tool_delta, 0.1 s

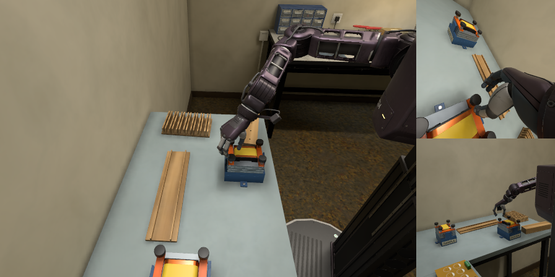R 81 518 536, 0 100 0, -84 0 -54, 39, tips 12 14 104, 20 65 105, 5 65 105, -8 34 54, -18 33 48. Base. Camera 662, 0 66 75, 100 -1 0

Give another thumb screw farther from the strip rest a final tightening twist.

R509488501500500482501t500500500i499501500m500501500r500500502l501500501 B500500500
